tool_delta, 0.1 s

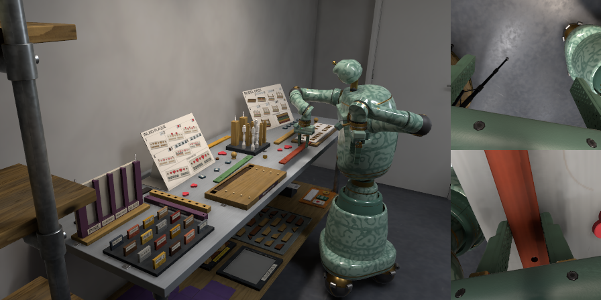R 457 782 2194, 0 100 1, -85 0 52, 34. L 549 611 1576, 0 100 0, 14 0 99, 110. Base. Camera 839, 0 35 94, 100 0 0

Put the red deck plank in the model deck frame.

R504502498500501501490 L500500500500500500500
